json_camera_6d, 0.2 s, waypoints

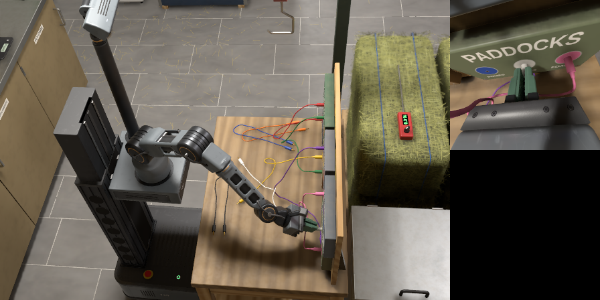R 310 274 1907, 90 33 28, -11 80 -58, 6. Base. Camera 1812, -10 -60 -79
{"arm": {"position": [0.310, 0.274, 1.907], "rotation": [0.420, -0.495, -0.761, -0.112, 0.803, -0.585], "gripper": 0.006}, "base": [0.000, 0.000, 0.000]}

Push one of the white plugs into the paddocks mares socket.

{"arm": {"position": [0.309, 0.274, 1.907], "rotation": [0.427, -0.493, -0.758, -0.114, 0.803, -0.586], "gripper": 0.027}, "base": [0.000, 0.000, 0.000]}
